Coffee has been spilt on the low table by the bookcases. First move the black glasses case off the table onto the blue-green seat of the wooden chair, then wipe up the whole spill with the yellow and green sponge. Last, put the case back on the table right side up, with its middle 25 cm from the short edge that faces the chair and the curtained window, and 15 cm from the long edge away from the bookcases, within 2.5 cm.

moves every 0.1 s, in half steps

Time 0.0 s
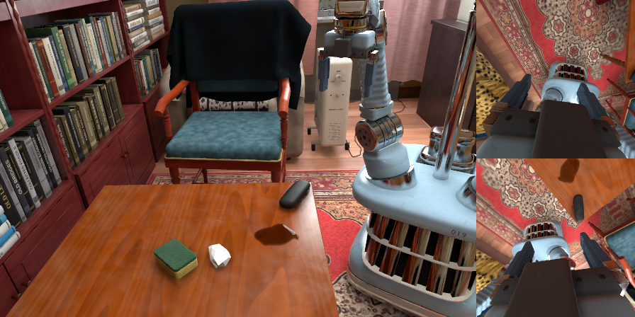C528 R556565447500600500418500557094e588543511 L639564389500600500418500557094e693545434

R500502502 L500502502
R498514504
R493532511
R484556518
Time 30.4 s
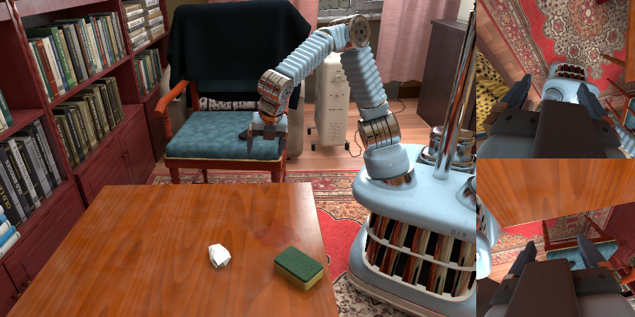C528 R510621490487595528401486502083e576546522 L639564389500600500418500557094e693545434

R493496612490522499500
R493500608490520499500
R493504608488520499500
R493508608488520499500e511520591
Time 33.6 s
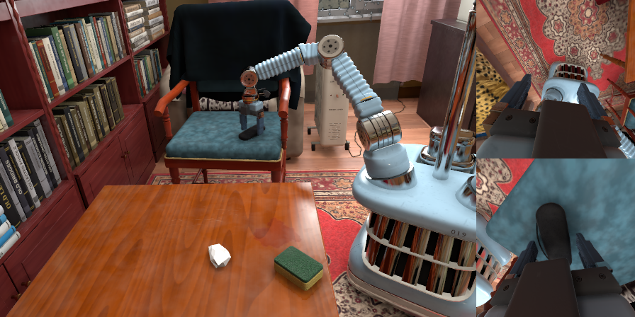C528 R503650590501600500425500566079e579572582 L639564389500600500418500557094e693545434

R502528500
hold
R502504500
hold
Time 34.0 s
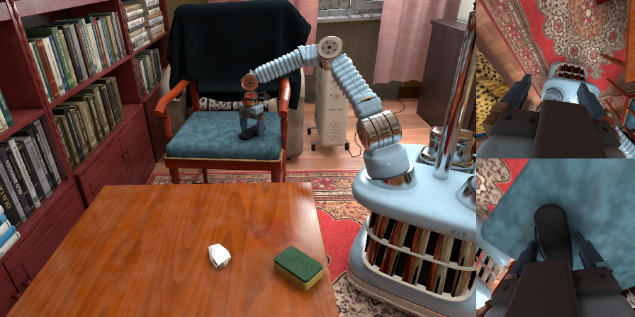C528 R503653590501600500425500566079e579573583 L639564389500600500418500557094e693545434

hold
R500502500500500500467
hold
hold
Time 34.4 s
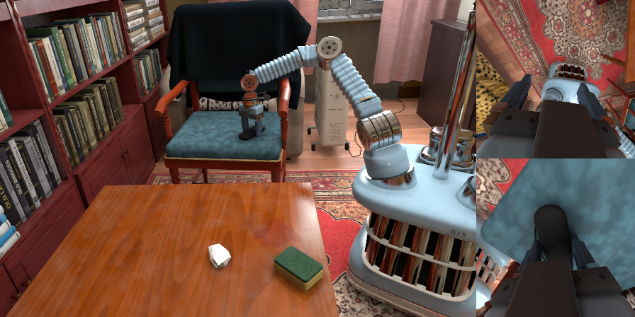C528 R502653590501600500425500566055e579573583 L639564389500600500418500557094e693545434

hold
R502500500
hold
hold
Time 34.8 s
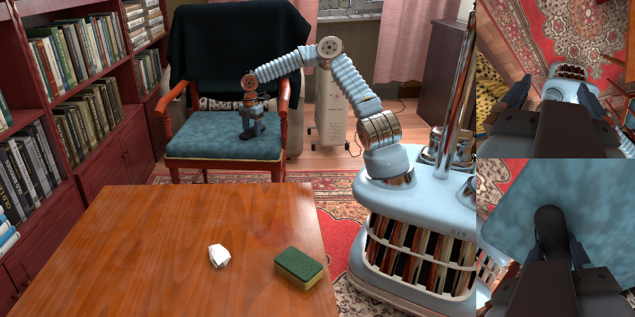C528 R502653590501600500425500566052e579573583 L639564389500600500418500557094e693545434

hold
R502482500
R501462494
R503446473
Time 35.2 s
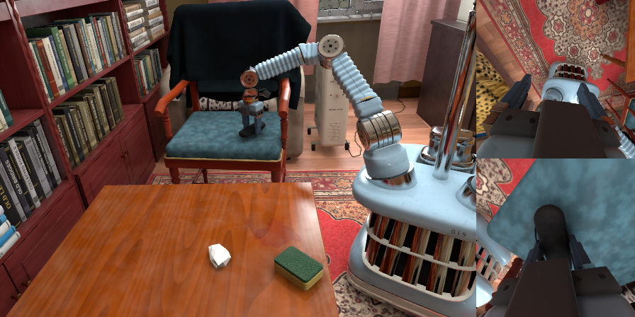C528 R503648589500600500425500566052e579571582 L639564389500600500418500557094e693545434

R504444449502502500500
R507450423
R507460405504502498500
R508468394504502498500
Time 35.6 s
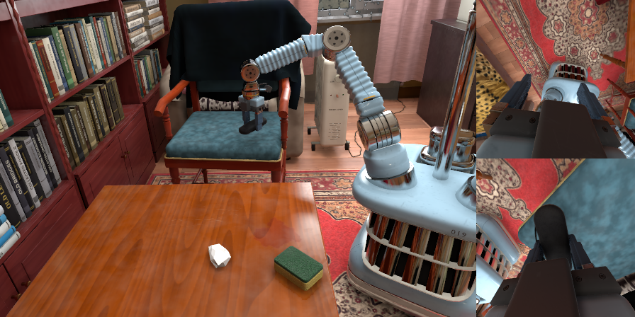C528 R503638572501600503426499567052e581563573 L639564389500600500418500557094e693545434

R507472392504502498500e494464446
R507474392506502497500e492468447
R505478391506502497500
R505480391506504497500
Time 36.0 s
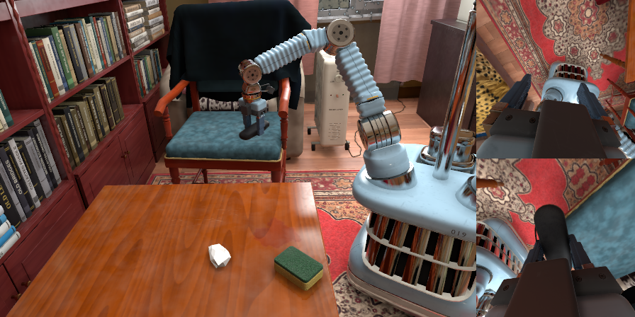C528 R504633550503600507427497568052e579555561 L639564389500600500418500557094e693545434

R505482393506504499500
R507484388506502501500
R507488390506502501500
R507490388506502501500
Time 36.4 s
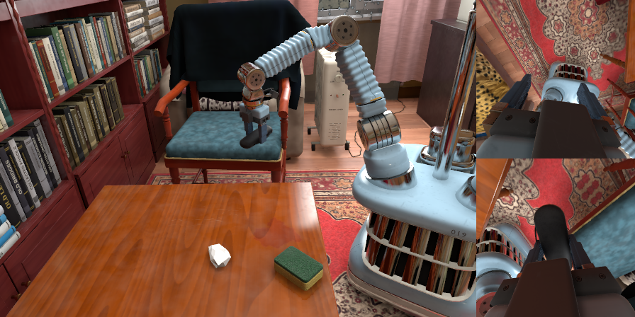C528 R506630527503599512428494569052e577550547 L639564389500600500418500557094e693545434

R507494390504502502500
R507496390502502504500
R507500388502502504500
R507504388500502504500
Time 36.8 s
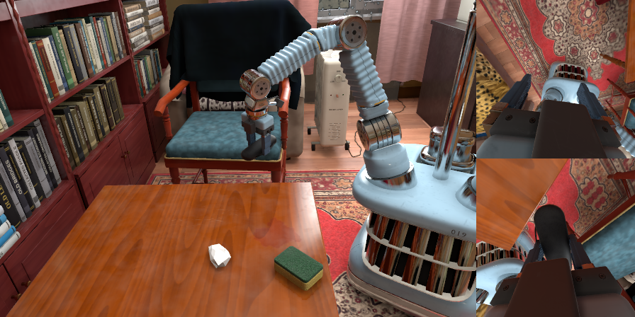C528 R507630504501599515429490570052e576546527 L639564389500600500418500557094e693545434

R505508389e504500401
R503512389496500502500
R503518389496500502500
R501522389496500502500
